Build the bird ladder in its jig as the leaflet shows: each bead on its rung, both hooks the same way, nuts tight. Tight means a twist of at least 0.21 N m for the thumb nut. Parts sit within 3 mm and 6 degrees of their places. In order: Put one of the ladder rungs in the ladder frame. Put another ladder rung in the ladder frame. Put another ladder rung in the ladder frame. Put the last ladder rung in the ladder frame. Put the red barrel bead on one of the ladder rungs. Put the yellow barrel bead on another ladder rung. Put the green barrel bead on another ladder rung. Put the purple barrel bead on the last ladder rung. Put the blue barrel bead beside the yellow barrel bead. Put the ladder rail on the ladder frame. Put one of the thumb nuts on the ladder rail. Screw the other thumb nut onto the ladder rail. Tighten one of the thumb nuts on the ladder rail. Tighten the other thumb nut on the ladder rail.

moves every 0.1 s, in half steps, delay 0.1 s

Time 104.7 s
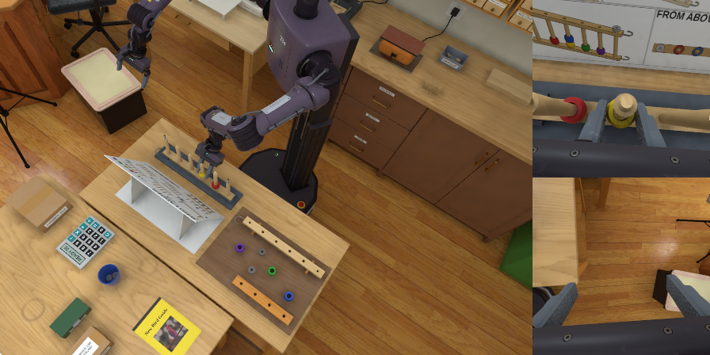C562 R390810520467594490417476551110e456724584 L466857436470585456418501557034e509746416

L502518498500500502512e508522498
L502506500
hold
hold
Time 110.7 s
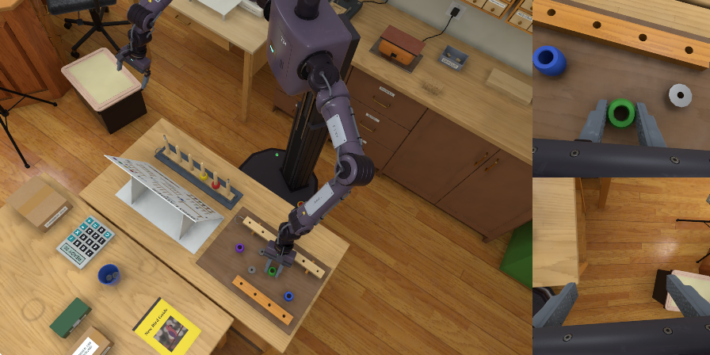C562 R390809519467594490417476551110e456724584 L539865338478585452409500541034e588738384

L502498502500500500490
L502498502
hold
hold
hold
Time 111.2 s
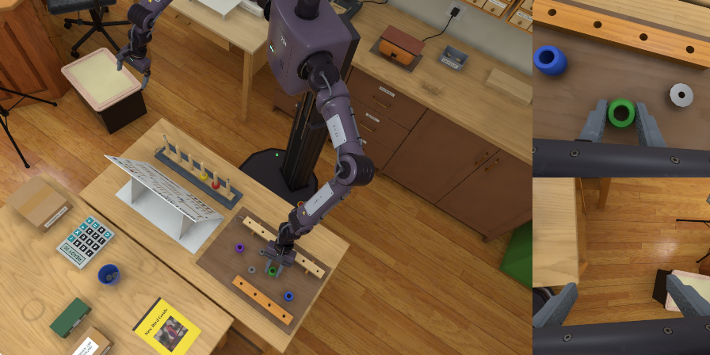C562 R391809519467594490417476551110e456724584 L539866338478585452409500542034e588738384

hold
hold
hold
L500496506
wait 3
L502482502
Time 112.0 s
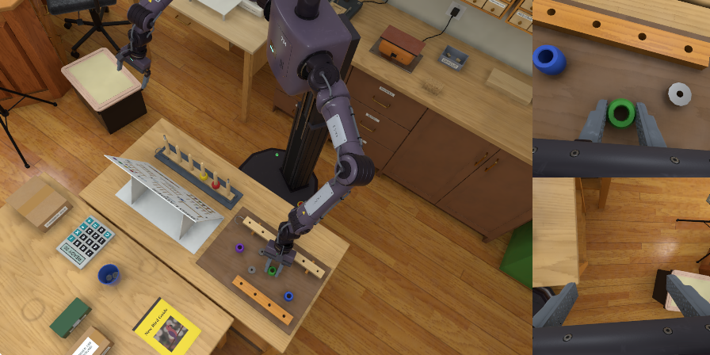C562 R391809519467594490417476551110e456724584 L539865338478585452409500542034e588738384

L500462506
L493442518
L485430535502502500500
L472436561504504498500
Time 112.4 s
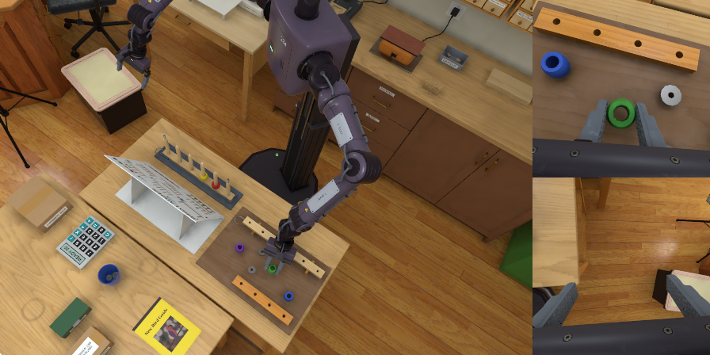C562 R391809519467594490417476551110e456724584 L538858339478585452409500541034e594734385

L463450581506504496500
L457458591506504496500
L455462590506506498500
L457462591504506498500
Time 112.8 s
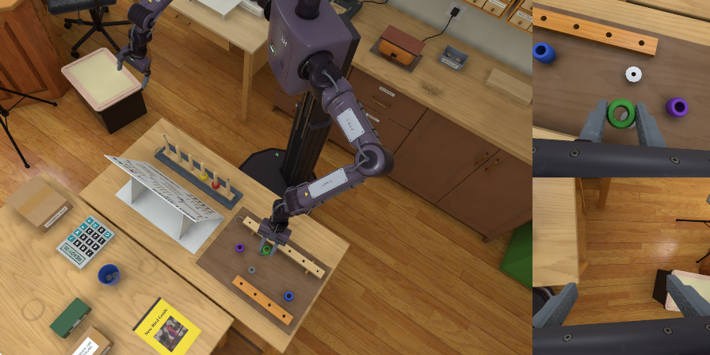C562 R391809519467594490417476551110e456724584 L531846355478587456410500544034e601731388

L459460591504504496500
L459460593506504496500
L457460593506504496500
L457460591506504496500
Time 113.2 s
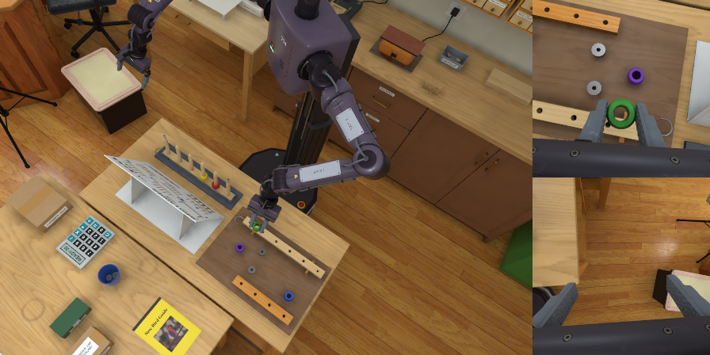C562 R391809519467594490417476551110e456724584 L520837378478589461412500548034e596732386

L457462591506504496500
L457462591506504496500e413514479
L457462591504504496500e395508480
L453466588502504498500e380510490
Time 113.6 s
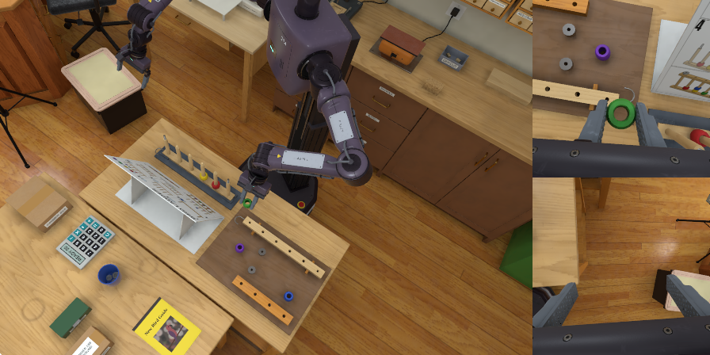C562 R390809519467594490417476551110e456724584 L511829395479591465414500551034e584734383

L443470586502504498500e364502499
L433480580500504500500e349482515
L423488573496502502500e341468533
L420494567494502504500e346458551
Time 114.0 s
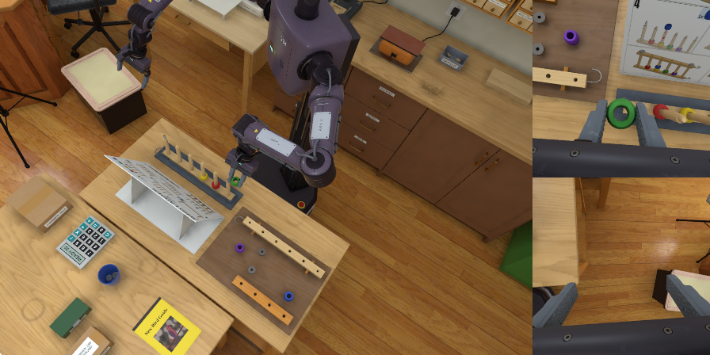C562 R390809519467594490417476551110e456724584 L496823415478592466416500554034e547731385

L418498565494502504500e358454567
L416496563494502504500e375452580
L416496563494504506500e387450594
L422498557492504506500e409466593
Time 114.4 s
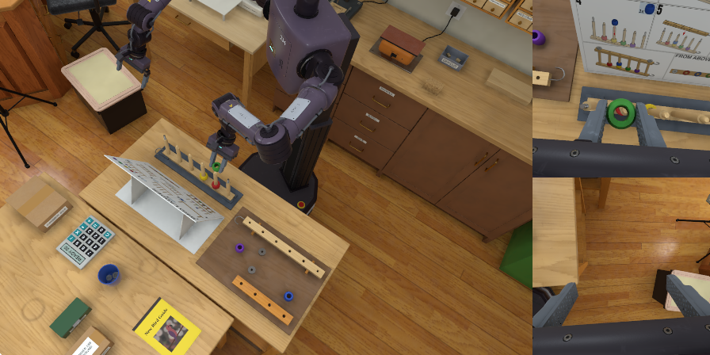C562 R390810520467594490417476551110e456724584 L477823429475589462416500555034e519721402

L424496555494502506500e431490580
L432498550496502504500
L443498540496502504500
L457502531496502504500
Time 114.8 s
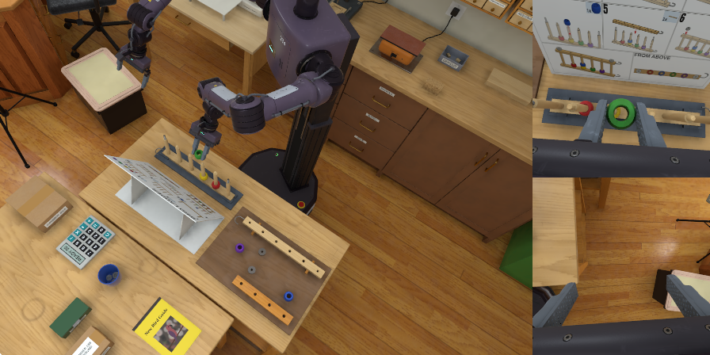C562 R390809520467594490417476551110e456724584 L462822439472587458417501556034e509720415

L467506525498502504500
L479516517
L490526510
L496530504
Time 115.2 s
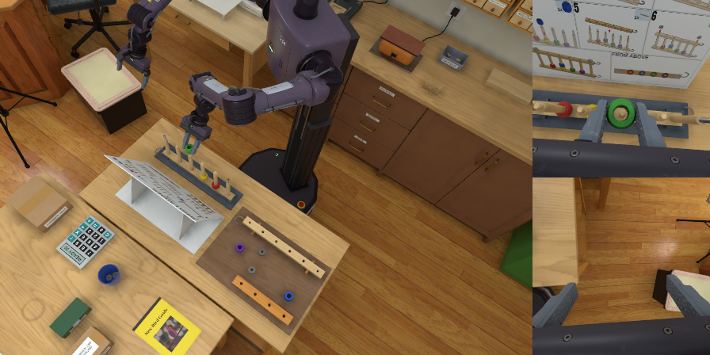C562 R390809520467594490417476551110e456724584 L454824445470585457418500557034e504723422

L500526502
L504514498498500502500
hold
hold
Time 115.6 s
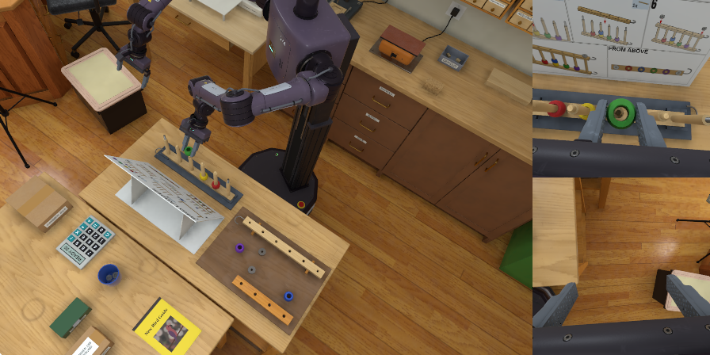C562 R390810520467594490417476551110e456724584 L453830446470585456418500557034e502727424

hold
hold
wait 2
L504500496
hold
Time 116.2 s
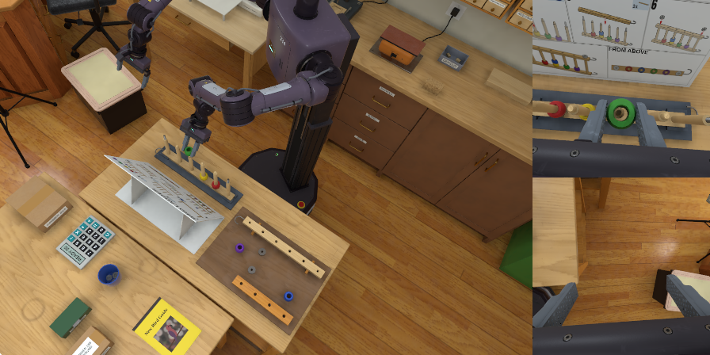C562 R390810520467594490417476551110e456724584 L453830446470585456418500557034e502727424

hold
hold
L502504498
L502510498
L504512498
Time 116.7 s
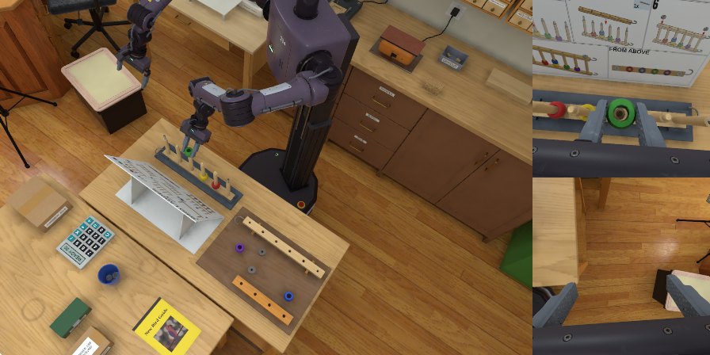C562 R390809520467594490417476551110e456724584 L453831445470585456418500557034e502727424

L504512496
L502512496
L502514498
L504518500
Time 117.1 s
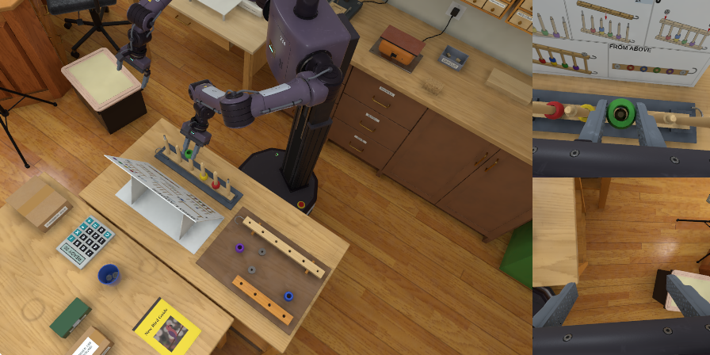C562 R390809520467594490417476551110e456724584 L453834445470585456418500557034e502729425

L504526500
L502542498
L502560498e493534518
L504570500e497548518
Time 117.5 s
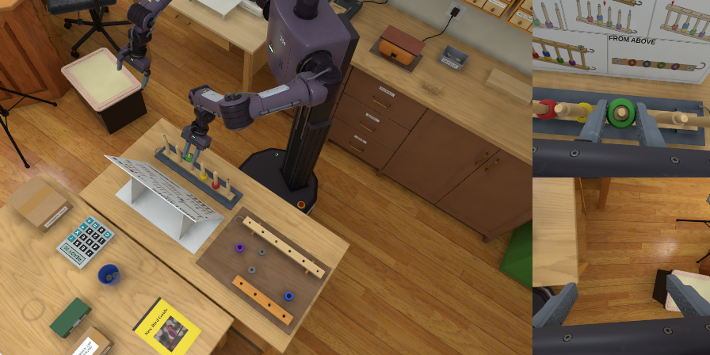C562 R390809520467594490417476551110e456724584 L453842445470585456418500557034e502733426

L504572502e508566504
L504566500e514568498
L504554496e514556500
L502536498
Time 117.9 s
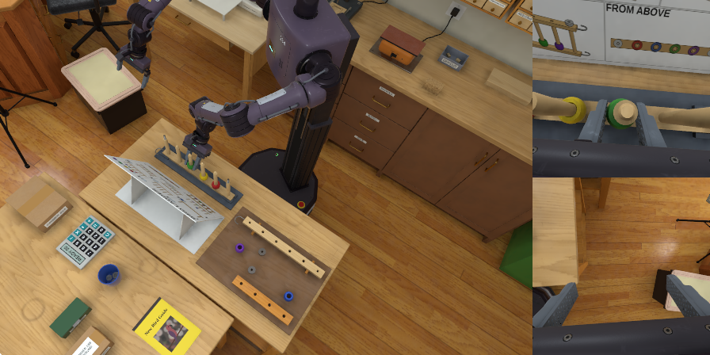C562 R390810520467594490417476551110e456724584 L453857445470585456418500557034e503746428

L504522500502500500511
L504510500
hold
hold
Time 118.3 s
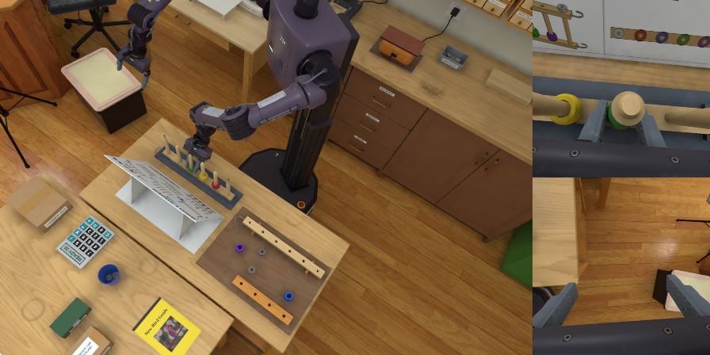C562 R390809520467594490417476551110e456724584 L453862445470585457418500557036e504751429

hold
hold
hold
hold
L508484506
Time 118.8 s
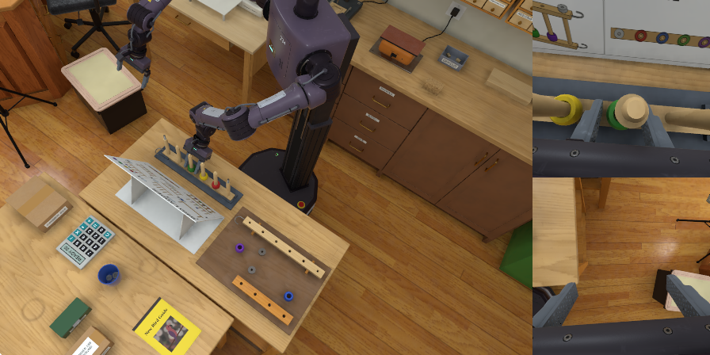C562 R390810520467594490417476551110e456724584 L453862445470585457418500557045e504751429

L513468516500500500503
L521446527
L531428535
L541422531
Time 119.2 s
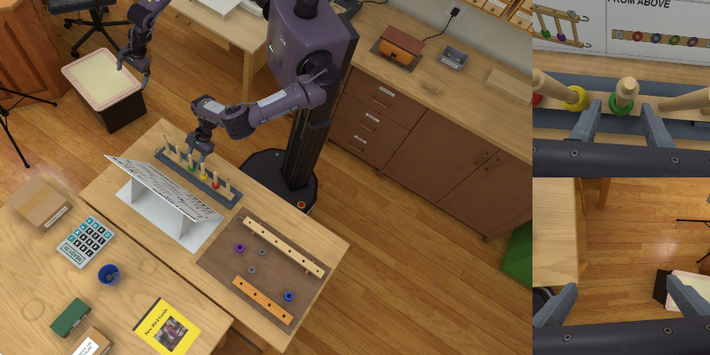C562 R390810520467594490417476551110e456724584 L457851451470585457418500557048e503746427

L553428518502500498500e496454488
L573454486504500496500e505446468
L588480455504500494500e524464445
L594496439506498494500e541480427
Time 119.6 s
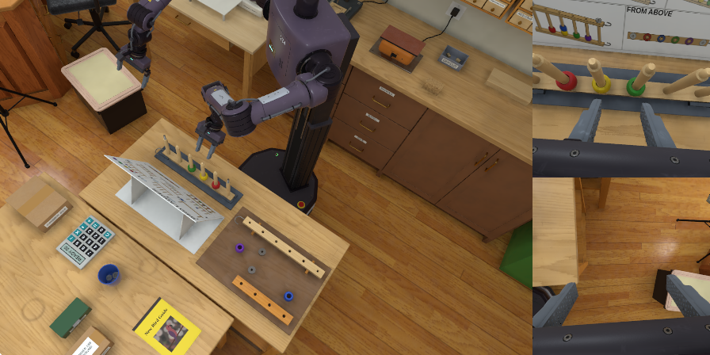C562 R390810520467594490417477551110e456724584 L469840450471586459418500558048e504738423

L594500435508498494500
L594500439508500494500
L592498441506500494500e577494417
L592492441506500494500e589486419
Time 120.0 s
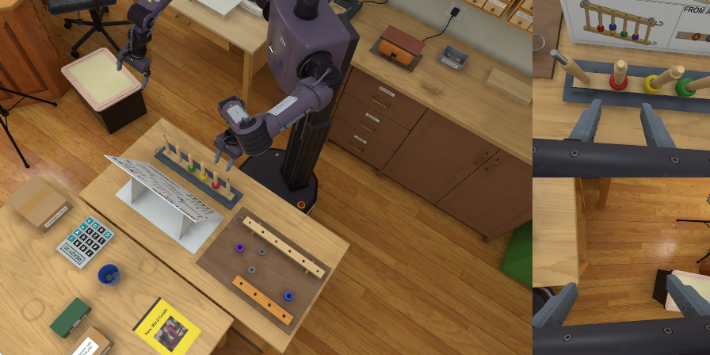C562 R390809519467594490417476551110e456724584 L489840437474590464418500557048e515734406

L588484441506500494500e609486418
L576460445506500496500e635490421
L560440444e638480435
L542438431
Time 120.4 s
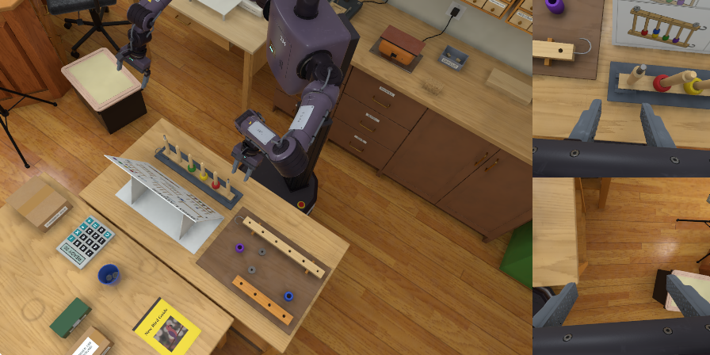C562 R390810520467594490417476551110e456724584 L506834424477592468418500557048e540731388

L525452419496498502500e645490473
L511486410494498502500e636518489
L501516400494500504500e618520502
L496532394494500504500
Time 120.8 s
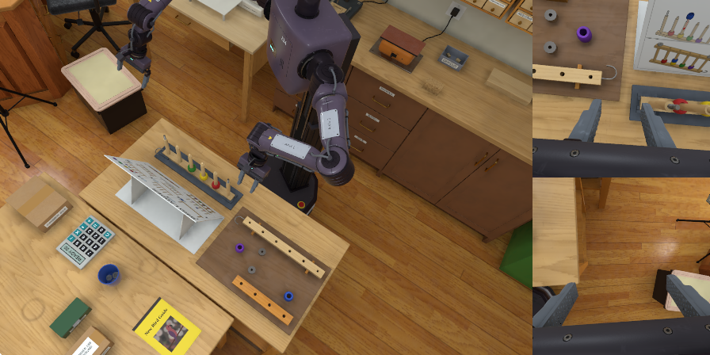C562 R391809519467594490417476551110e456724584 L511828403476591465418500557048e578730382

L492538398494498506500
L493540400492498506500
L495540402492500504500
L493538402492500506500
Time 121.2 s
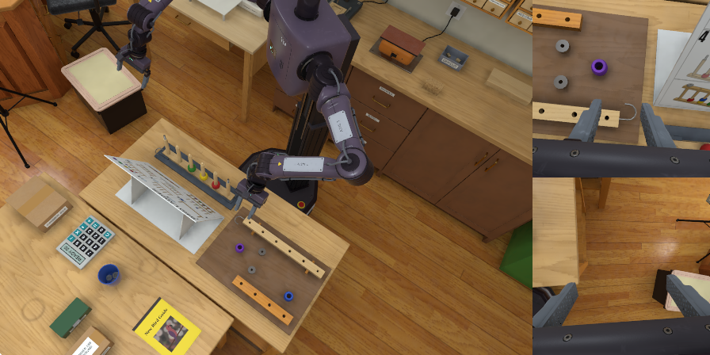C562 R390809519467594490417476551110e456725584 L509836383474588461417500556048e587732383

L493540406494500506500
L495544420494500504500
L496544438496500504500e472514497
L497542464
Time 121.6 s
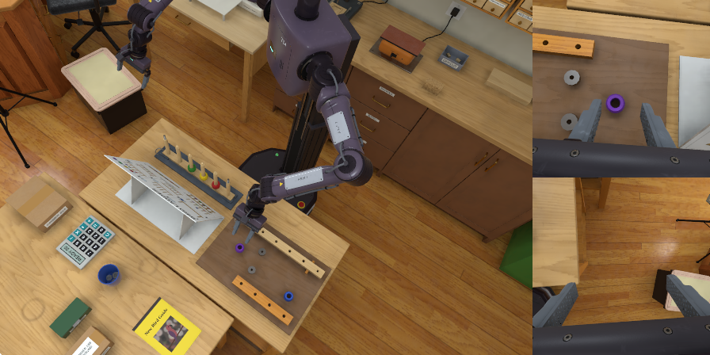C562 R390809519467594490417476551110e456725584 L507846362471585457417500556048e585735383

L500536488498500502500
L498520500
hold
hold
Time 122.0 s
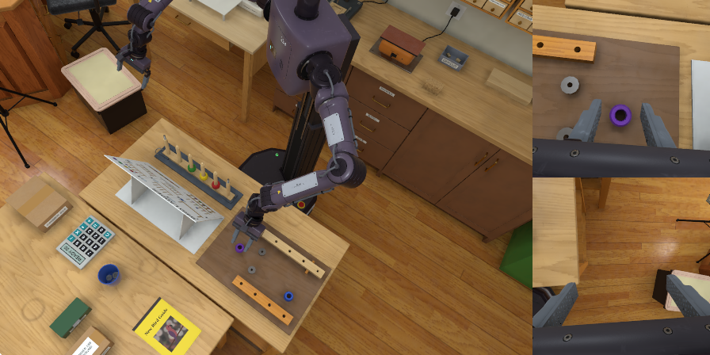C562 R390809519467594490417476551110e456724584 L507852359470585456417500556048e582736382

hold
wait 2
L500498504
hold
hold
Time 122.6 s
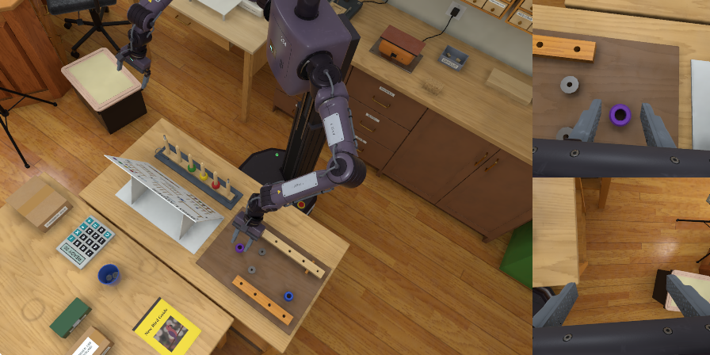C562 R391809519467594490417476551110e456724584 L507852360470585456417500555048e582736382

L502498504
hold
hold
L502504502
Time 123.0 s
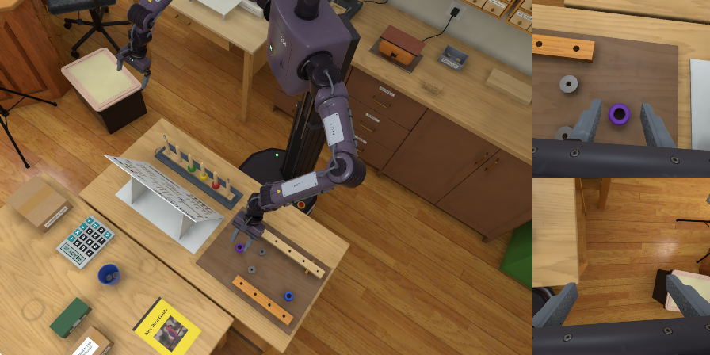C562 R391809519467594490417476551110e456724584 L507852360470585456417500556048e582736382

L502514502
L502528502
L500538502
L502542502
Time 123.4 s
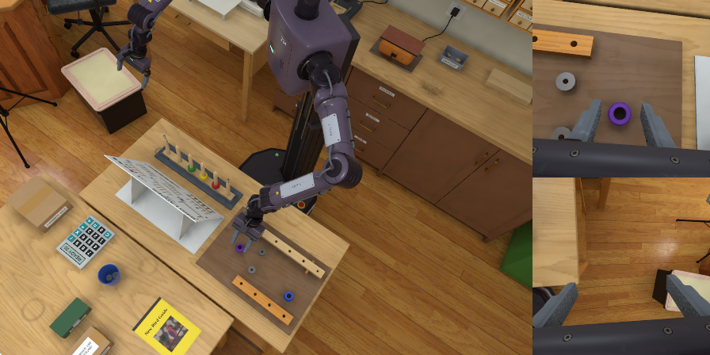C562 R391809519467594490417476551110e456724584 L507856360470585456417500555048e579738382

L502542504
L502530504e482524503
L502518502
hold
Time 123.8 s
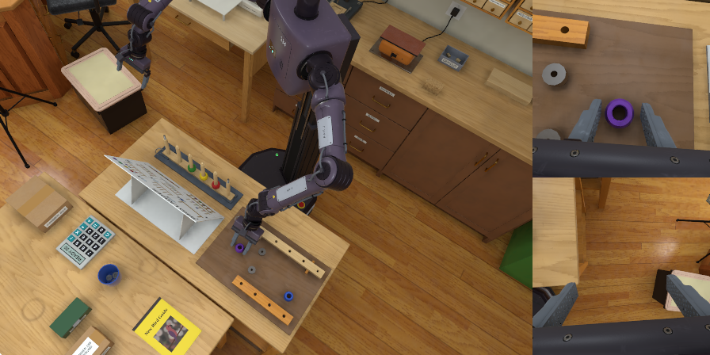C562 R390809519467594490417476551110e456724584 L507865360471585456417500555048e574742382

hold
hold
L502498502500500500460
L502498502500500500460
L502498502500500500460
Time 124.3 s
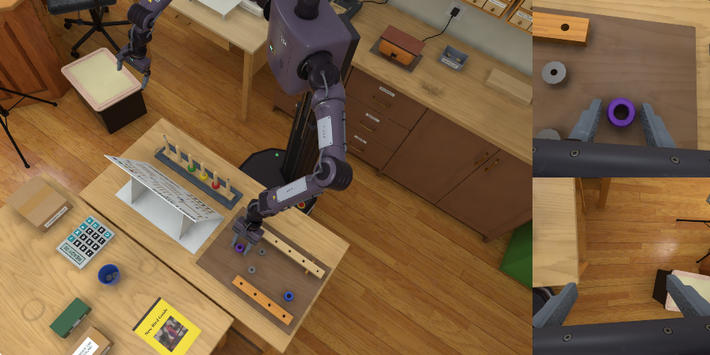C562 R390809519467594490417476551110e456724584 L507865360471585456417500555041e574743383

L502498502500500500460
hold
hold
L500498502
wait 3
L502498502
hold
hold
L502482502
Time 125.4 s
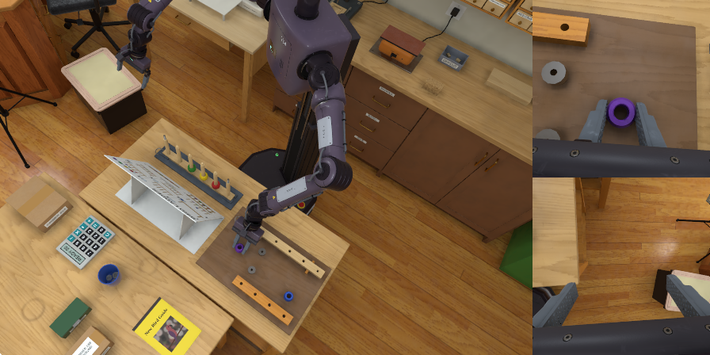C562 R391809519467594490417476551110e456724584 L507865360471585456417500555034e573743383

L502462504
L502440514
L501426532502500498500
L496426560506500496500
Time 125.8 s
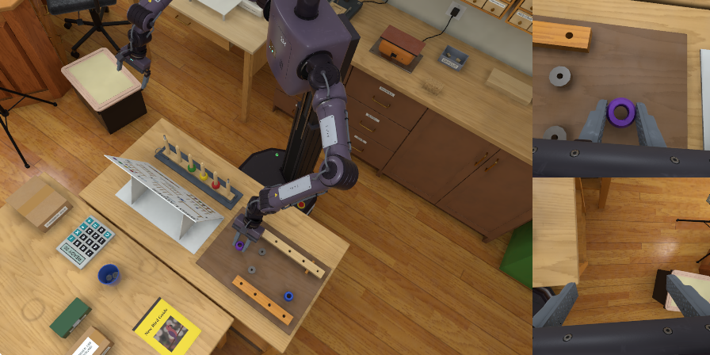C562 R390809519467594490417476551110e456724584 L507856362471585456417500556034e581738382

L495436582506500494500
L495442592506500494500
L495442592508500494500
L493442592508500494500
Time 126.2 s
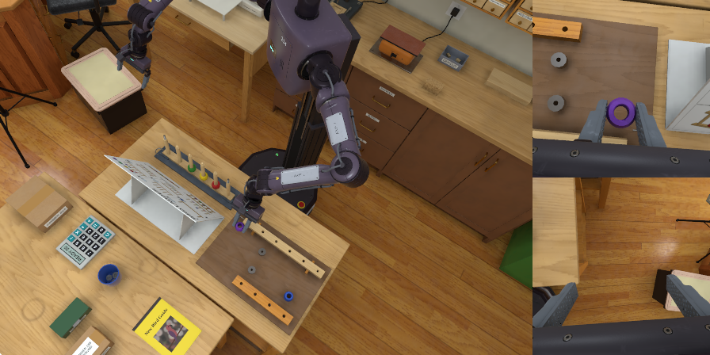C562 R391809519467594490417476551110e456724584 L506843377473588460417500556034e584736383

L495444594508500494500
L493444594506500494500e438498492
L489446594506500494500e420496491
L475454589504500494500
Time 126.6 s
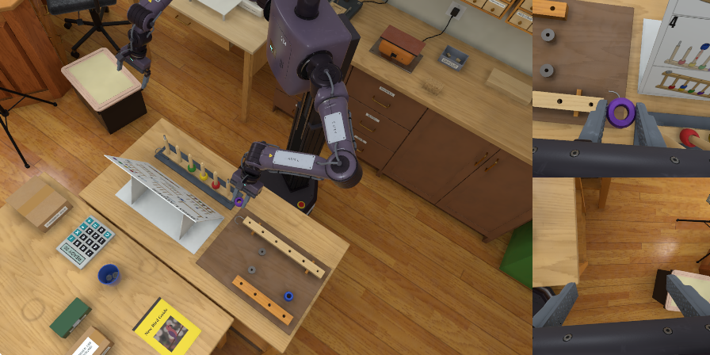C562 R391809519467594490417476551110e456724584 L504831397476591466417499556034e578735382

L459464589502500496500e370496507
L437478582500500500500e351480523
L423490573496500502500e341464539
L418494565494500502500e348456559
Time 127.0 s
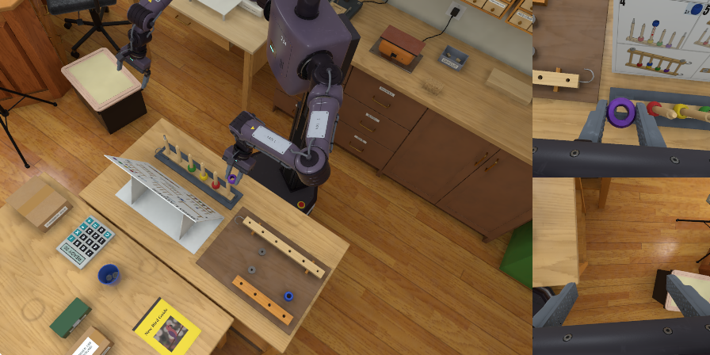C562 R390809519467594490417476551110e456724584 L493823418477592467418500557034e543731386

L416496563494500504500e363450575
L418498563496500504500e381452586
L418498561496502504500e401466589
L416496561494502506500e419484587
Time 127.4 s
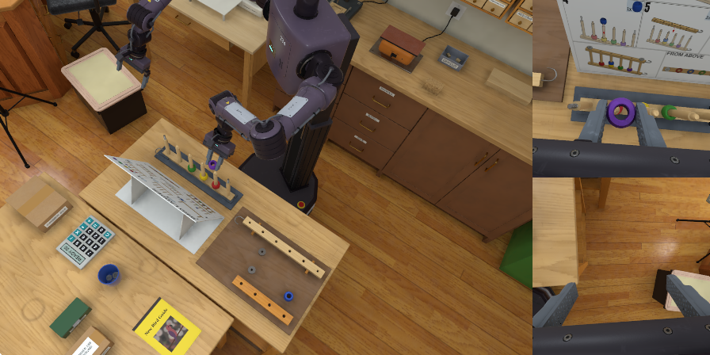C562 R390810520467594490417476551110e456724584 L476823430476590463417501556034e522722399

L416496559494500506500e429488592
L418498557496500504500e439498590
L424498555496502504500
L434498548496502504500
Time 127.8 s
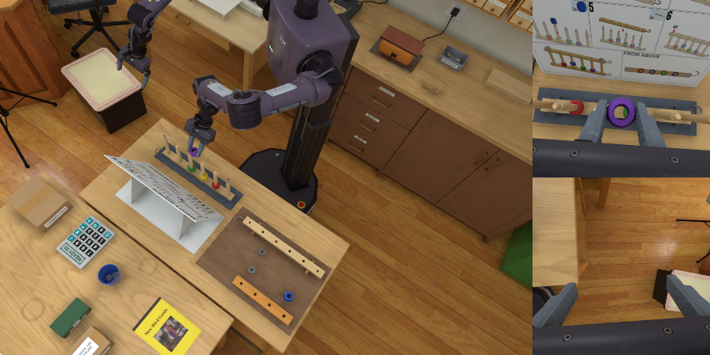C562 R390809520467594490417476551110e456724584 L455822444473587459418501557034e504720423

L445498540496500504500
L457500533498500504500
L467506525
L477518515498502502500
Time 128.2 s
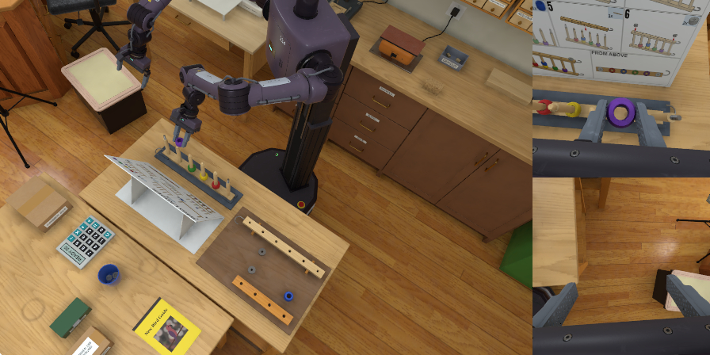C562 R390810520467594490417476551110e456724584 L444823453471586457418501557034e499723432

L488528510
L498528504500500502500
L502522500
L504514498
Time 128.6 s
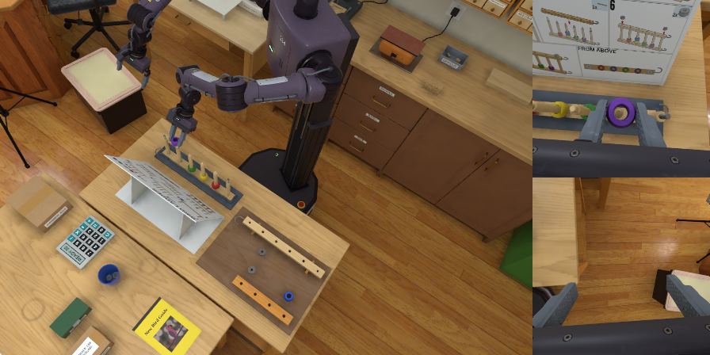C562 R390810520467594490417476551110e456724584 L440828455470585456418501557034e498727437

hold
hold
hold
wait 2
L504498496
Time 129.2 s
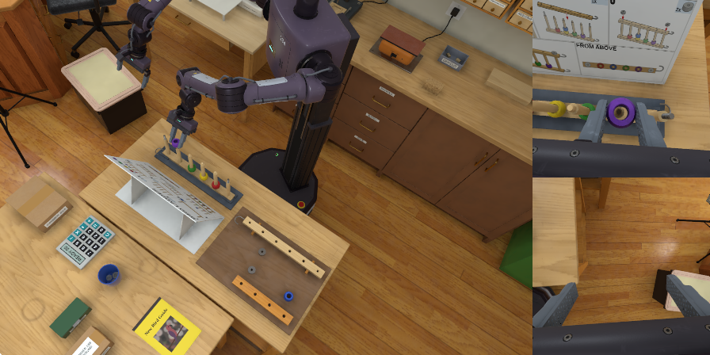C562 R390809520467594490417476551110e456724584 L440830455470585457418500557034e498729437

L504498494
L504498496
hold
hold
L504504498
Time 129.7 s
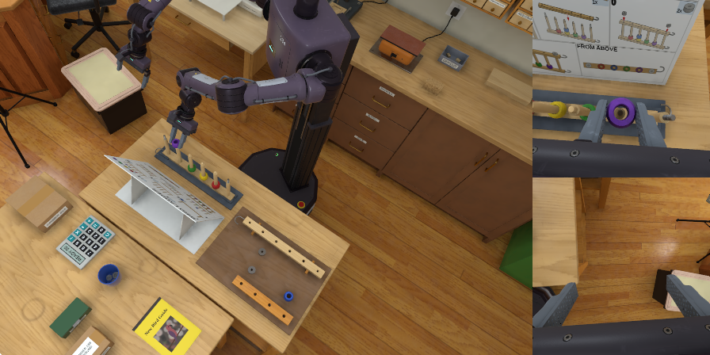C562 R390809520467594490417476551110e456724584 L440830455470585457418500557034e498728437

L504510498
L504512498
L504512498
L504514500
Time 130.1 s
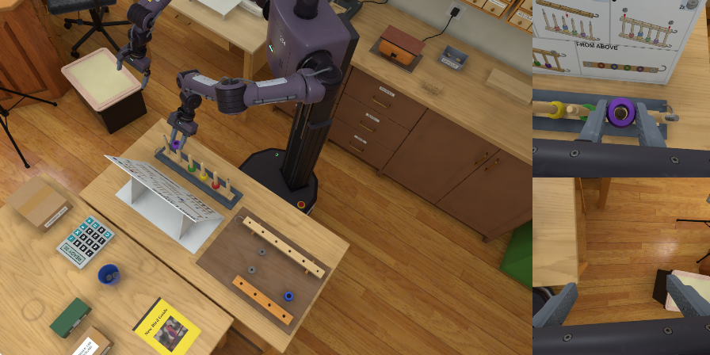C562 R390810520467594490417476551110e456724584 L440833454470585456418500557034e498730437

L504514500
L504518498
L504524498
L502542500
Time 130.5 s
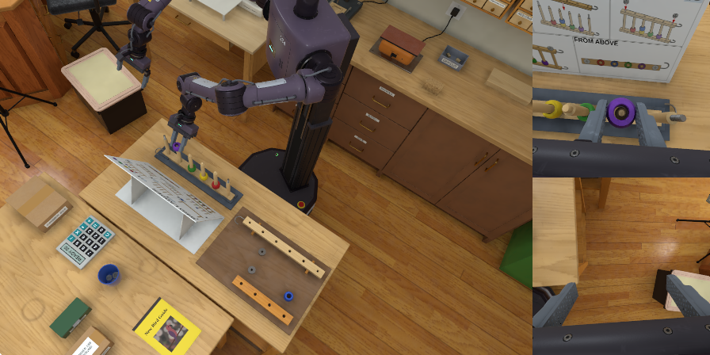C562 R390809520467594490417476551110e456724584 L440837454470585456418500557034e498733438

L502558500
L504570500e508566510
L504572500e514578506
L504566498e516570509
